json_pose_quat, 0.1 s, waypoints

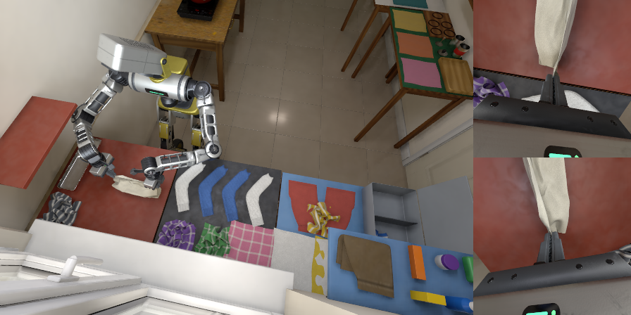R 508 -146 869, 11 11 -99, 99 1 11, 2. L 504 97 869, 11 -8 -99, -99 3 -12, 2. Base. Camera 781 557 1980, -43 -9 -90, -24 97 2
{"right": {"position": [0.508, -0.146, 0.869], "rotation": [0.001, 0.700, 0.710, 0.076], "gripper": 0.002}, "left": {"position": [0.504, 0.097, 0.869], "rotation": [0.011, -0.694, 0.717, -0.070], "gripper": 0.002}, "base": [0.000, 0.000, 0.000]}

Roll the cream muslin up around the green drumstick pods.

{"right": {"position": [0.532, -0.148, 0.862], "rotation": [0.019, 0.698, 0.710, 0.094], "gripper": 0.000}, "left": {"position": [0.532, 0.097, 0.863], "rotation": [0.005, -0.694, 0.717, -0.066], "gripper": 0.005}}
